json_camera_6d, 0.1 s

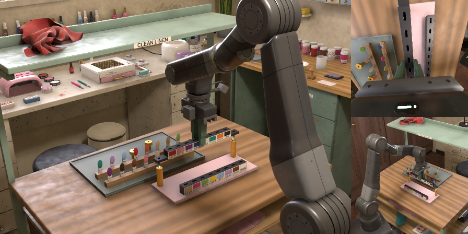R 68 66 1331, 2 92 40, 58 31 -75, 21. Base. Camera 706, -3 -92 -39
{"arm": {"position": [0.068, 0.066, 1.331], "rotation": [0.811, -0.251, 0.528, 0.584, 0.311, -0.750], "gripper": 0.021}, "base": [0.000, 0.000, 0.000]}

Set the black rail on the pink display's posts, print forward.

{"arm": {"position": [0.069, 0.068, 1.332], "rotation": [0.816, -0.246, 0.522, 0.577, 0.301, -0.759], "gripper": 0.000}, "base": [0.000, 0.000, 0.000]}
